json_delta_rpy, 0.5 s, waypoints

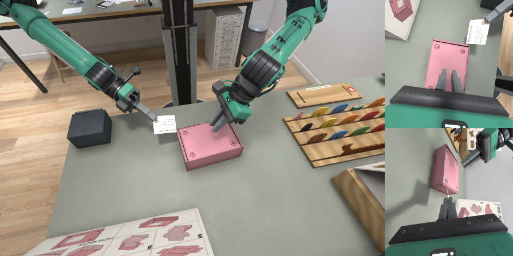R 475 -173 117, 60 67 -44, 39 23 89, 0. L 557 16 129, 3 -47 -88, -100 -8 0, 13. Base. Camera 881 -108 579, -59 10 -80, 19 98 -2

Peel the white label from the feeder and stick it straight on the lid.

{"right": {"position": {"x": 52.7, "y": 106.1, "z": -14.0}, "rotation": {"roll": 2.3, "pitch": -3.2, "yaw": 2.1}}, "left": {"position": {"x": 2.0, "y": -0.4, "z": -4.0}, "rotation": {"roll": -0.2, "pitch": -0.3, "yaw": 0.8}}, "base": {"forward": 0.2, "left": 0.3, "turn_left": 0.0}}
